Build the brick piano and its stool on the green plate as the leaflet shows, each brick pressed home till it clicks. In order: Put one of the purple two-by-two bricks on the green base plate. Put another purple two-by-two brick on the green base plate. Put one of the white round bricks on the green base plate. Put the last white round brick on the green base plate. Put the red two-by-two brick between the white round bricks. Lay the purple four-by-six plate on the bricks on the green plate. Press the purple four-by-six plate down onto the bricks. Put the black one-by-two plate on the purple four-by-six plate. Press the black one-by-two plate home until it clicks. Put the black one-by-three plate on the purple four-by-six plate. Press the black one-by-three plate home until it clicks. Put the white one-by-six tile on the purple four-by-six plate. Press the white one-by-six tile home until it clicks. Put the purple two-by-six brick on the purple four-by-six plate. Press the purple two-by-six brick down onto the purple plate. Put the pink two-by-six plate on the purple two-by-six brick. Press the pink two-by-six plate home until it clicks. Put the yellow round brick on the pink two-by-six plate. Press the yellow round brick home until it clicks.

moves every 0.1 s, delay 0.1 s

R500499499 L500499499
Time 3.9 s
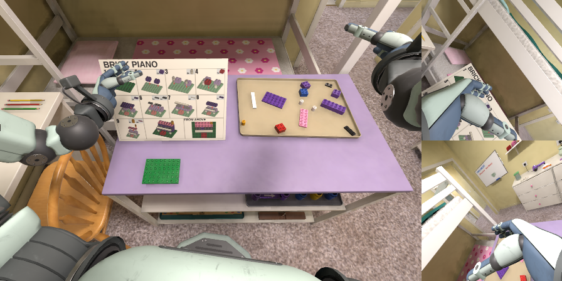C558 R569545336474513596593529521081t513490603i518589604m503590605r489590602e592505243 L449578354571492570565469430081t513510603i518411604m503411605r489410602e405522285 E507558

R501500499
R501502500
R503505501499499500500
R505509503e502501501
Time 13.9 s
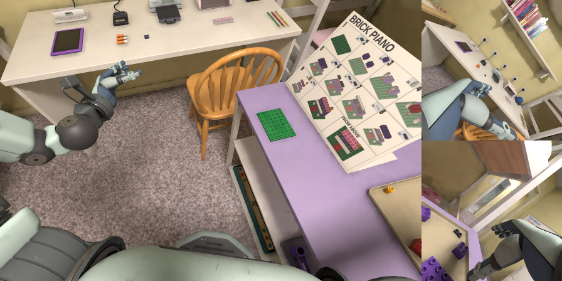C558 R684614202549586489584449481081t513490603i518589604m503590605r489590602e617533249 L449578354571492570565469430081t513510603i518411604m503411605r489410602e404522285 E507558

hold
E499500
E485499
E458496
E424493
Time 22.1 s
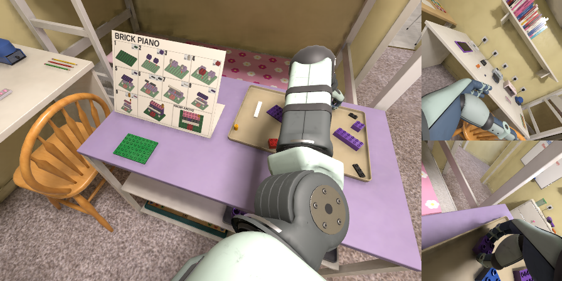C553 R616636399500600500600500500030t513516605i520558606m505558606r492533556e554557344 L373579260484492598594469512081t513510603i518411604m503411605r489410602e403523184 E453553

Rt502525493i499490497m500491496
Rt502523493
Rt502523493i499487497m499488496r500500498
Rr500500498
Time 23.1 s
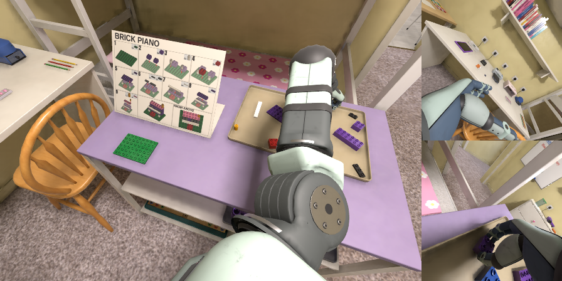C553 R616635399500600500600500500026t513519605i520558606m505558605r492534550e554556344 L373579260484492598594469512081t513510603i518411604m503411605r489410602e403523184 E453553

R499476498502499498500
R498464498506497496500
R498454497508496494500
R497446496509495493500r500501499
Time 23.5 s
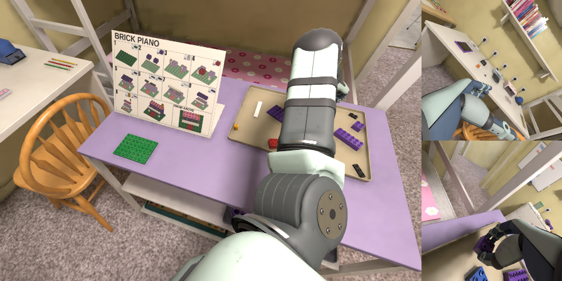C553 R616621399505600508600495504026t512519604i520558606m505558605r492535548e551543341 L373579260484492598594469512081t513510603i518411604m503411605r489410602e403523183 E453553

R496443495509495493500
R492444493509494493500
R486449491508494493500
R471462486507493494500e470463477
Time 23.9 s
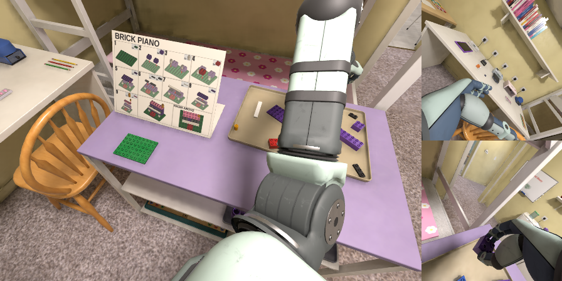C553 R613598397514597521598484511026t512519604i520558606m505558605r492535547e544524333 L373579260484492598594469512081t513510603i518411604m503411605r489410602e403523184 E453553

R458478480506492495500e464468476
R450489477506492496500
R448496476505492497500
R448499476504491498500
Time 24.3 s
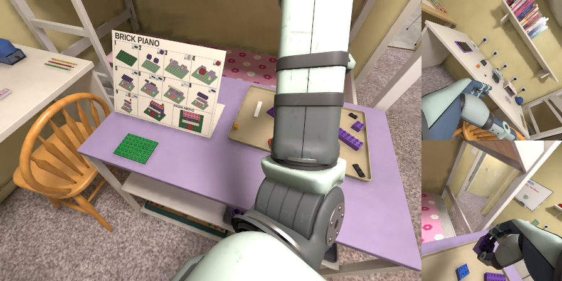C553 R593592389517593532595476520026t512519604i520558606m505558605r492535547e529512322 L373579260484492598594469513081t513510603i518411604m503411605r489410602e403523184 E453553

R449500477504491498500
R449500478503491499500
R448500478503490500500
R448499479502490500500
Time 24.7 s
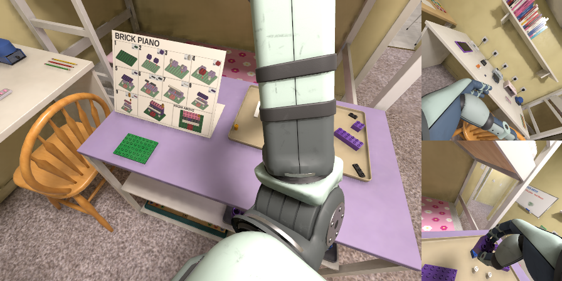C553 R571592380514591539591473532026t512519604i520558606m505558605r492535547e516507312 L373579260484492598594469513081t513510603i518411604m503411605r489410602e403523184 E453553

R449499480501490500500
R449499482501490501500
R448500482501490502500t503523493i498487496r500501500
R447499483500489503500
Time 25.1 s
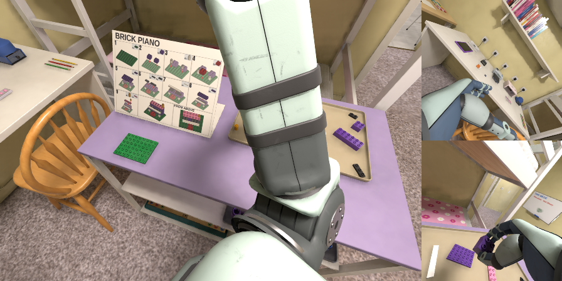C553 R549592372507590542585473544026t513519604i520558606m505558605r492536547e504505299 L373579260484492598594469513081t513510603i518411604m503411605r489410602e403523184 E453553

R447499485499489503500
R447499487499489503500
R447500488498489503500e496496475
R446500489498489503500e511491484
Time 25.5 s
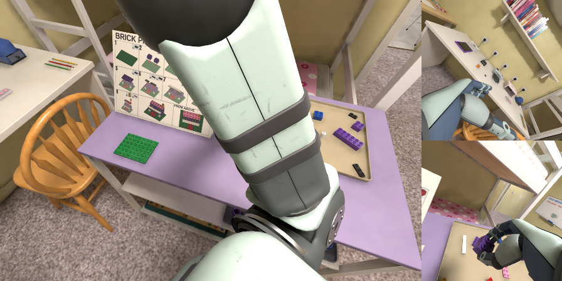C553 R529592367499591541579476556026t513519605i520558606m505558605r492536547e498505288 L373579260484492598594469512081t513510603i518411604m503411605r489410602e404523184 E453553

R446499491498489503500e517490492
R447499493497489503500e513493497
R446499494496489503500e509496501
R445499495496489502500e506498507
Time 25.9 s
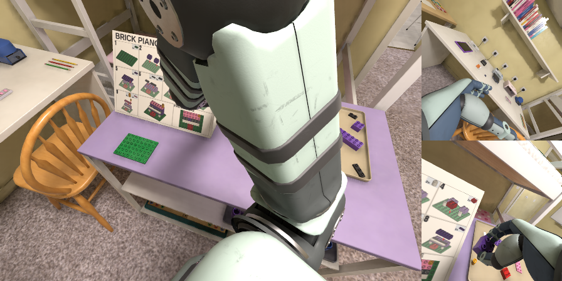C553 R505592363489592537570481569026t513519605i520558606m505558605r492536547e502502283 L373579260484492598594469512081t513510603i518411604m503411605r489410602e403523184 E453553

R446499495496490501500e499501506
R446499496495490501500e492504504
R446499497495490500500e491506510
R444499497495491499500e488508512
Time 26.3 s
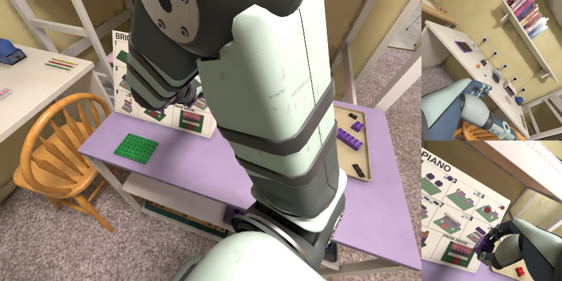C553 R479592361483595527558487581026t513519605i520558606m505558605r492536547e501502286 L373580260484492598594469512081t513510603i518411604m503411605r489410602e403524184 E453553

R445499498495491498500e485511514
R445500499494492497500e481514514
R447503499494492497500
R453517499494492496500
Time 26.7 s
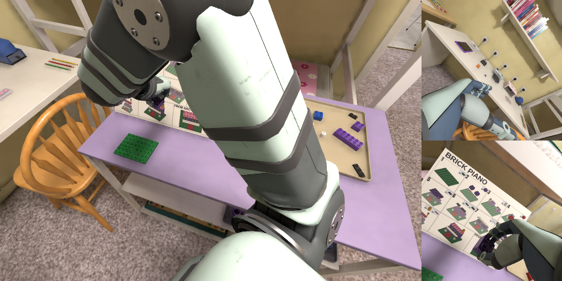C553 R458593359484597519549492587026t513519605i520558606m505558605r492536547e496506290 L373580260484492598594469512081t513510603i518411604m503411605r489410602e403523184 E453553

R463531499494493494500e469529517
R477545500493494493500e473533524
R489551502493494493500e476533523
R497550502494495493500e479532518
